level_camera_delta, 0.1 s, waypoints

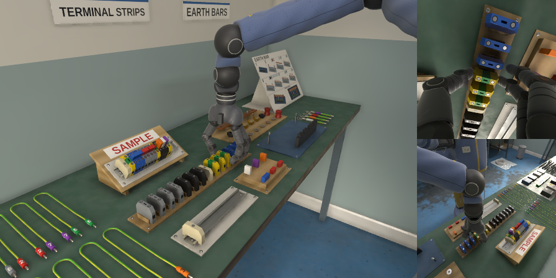R 56 433 838, 0 100 0, 91 0 -42, 57, tips 0 -38 177, 15 50 178, -15 33 179. Camera 473, 0 41 91, 100 -1 0

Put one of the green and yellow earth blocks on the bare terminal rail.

R500460490500500500485t500515497i500501500m500478494
